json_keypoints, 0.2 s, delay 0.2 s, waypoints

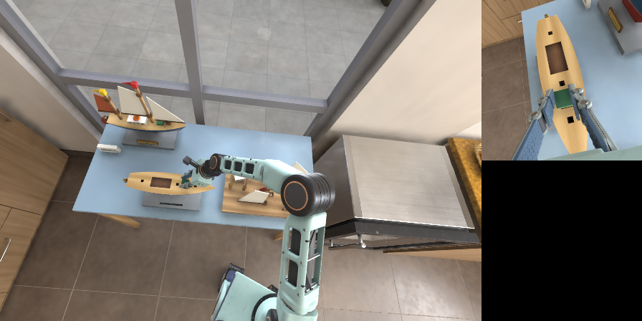R 310 525 147, -22 53 -82, 92 38 -1, 29. Base. Camera 102 232 1076, 41 12 -91, 45 -89 8
{"arm": {"points": [336.7, 461.7, 245.5, 287.3, 515.7, 147.2, 332.2, 534.3, 146.9]}, "base": [0.0, 0.0, 0.000]}

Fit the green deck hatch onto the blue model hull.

{"arm": {"points": [337.5, 461.7, 241.3, 301.5, 521.2, 143.0, 320.4, 529.0, 142.9]}, "base": [0.0, 0.1, 0.000]}
